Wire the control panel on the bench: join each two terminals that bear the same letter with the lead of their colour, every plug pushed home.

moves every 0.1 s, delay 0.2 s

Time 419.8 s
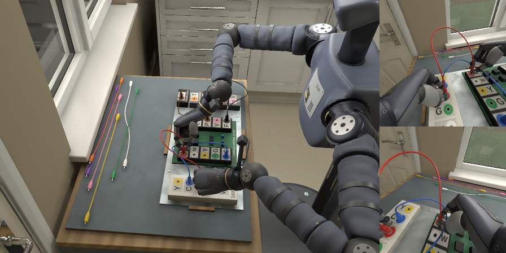C546 R496727444493586449400497508000t515537625i516558626m507545563r490543556l478542551e537684546 L511727411487586550599510508000t515462624i515441627m506455563r490457556l478458551e589679325

Rt501518494i503481493 Lt502481492i504521492
Rt502520493i504479492 Lt502478491i504523491
Rt502522491i504477490 Lt502476490i504525490
Lt502481493i501521492
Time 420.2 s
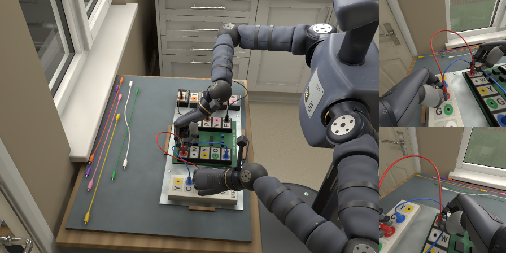C546 R496728444493586449400497508000t515537624i516558626m507545563r490543556l478542551e537684546 L510728411487586550599510508000t515461624i516441627m506455563r490457556l478458551e589679325

hold
Lt504480492i503523491
Lt504477491i504524491
L500501500t504476490i504525490
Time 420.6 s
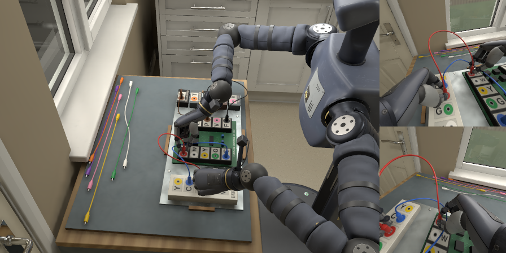C546 R496728444493586449400497507000t515538624i520558626m507545563r490543556l478542551e537685546 L511728411487586550599510508000t514461624i515441627m506455563r490457556l478458551e589679325

Lt503480492i501522491
Lt504483493i498521492
Lt507481492i502523491
Lt506486495i503517494
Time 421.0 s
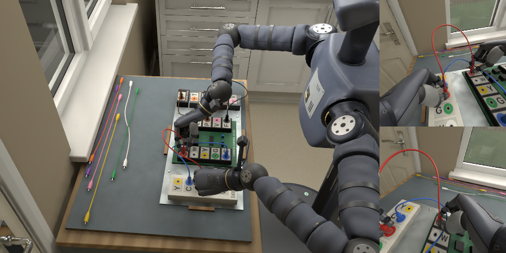C546 R496728444493586449400497507000t515538624i520558626m507545563r490543556l478542551e537685546 L511728411487586550599510508000t512460624i518440627m506455563r490457556l478458551e589679325

Lt504489496i500515495
Li500515495
hold
Li501514496
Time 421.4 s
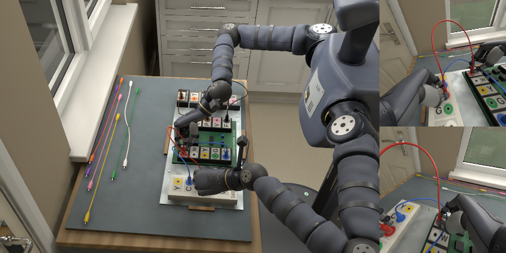C546 R496728444494586449400497507000t515538624i520558626m507545563r490543556l478542551e537685546 L511728411487586550599510508000t515461624i517440627m506455563r490457556l478458551e589679325

R499502500 L500501500
R500504500 L500504500
R500506500 L501506500
R500508501e500500499 L501508499t502486495i503516494
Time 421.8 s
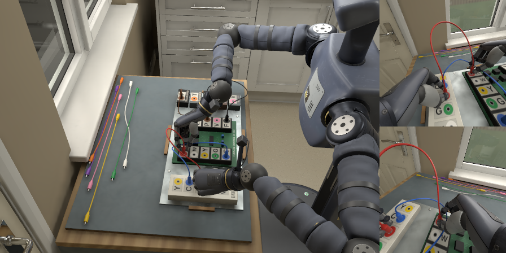C546 R496728444494586449400497507000t515538624i520558626m507545563r490543556l478542551e537685546 L511728411487586550599510508000t515462624i515440627m506455563r490457556l478458551e589679325

R500508501 L501508499t501484494i503519493
Lt501482493i504521492
Lt501480492i504523492
Lt501478491i504525491
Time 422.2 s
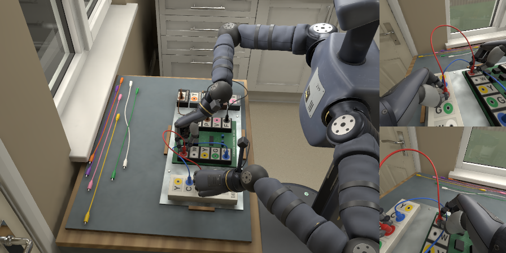C546 R496729444493586449400496507000t515538624i520558626m507545563r490543556l478542551e537684547 L511729411486585550599511508000t517461624i515440627m506455563r490457556l478458551e589679325

Lt501478491i504526490
Li504527489
hold
hold
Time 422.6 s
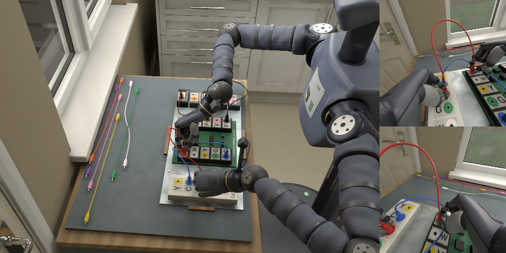C546 R496729444493586449400496507000t515538624i520558626m507545563r490543556l478542551e537684547 L511729411486586550599511508000t517460624i515440627m506455563r490457556l478458551e589679325

R498505500
Rt503520493i500479491
R497506500t502519493
Ri499480492
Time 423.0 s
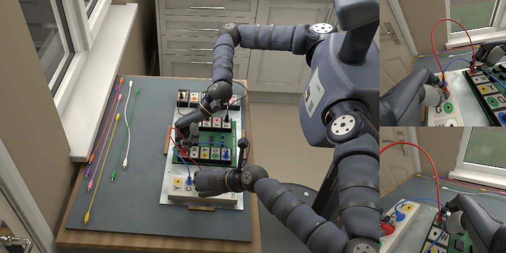C546 R496729444493586449400496507000t515538624i520558626m507545563r490543556l478542551e537684547 L511729411486586550599511508000t517460624i516440627m506455563r490457556l478458551e589679325

R498506500t502518493i498481492 Lt500479491
hold
Ri499481492
hold
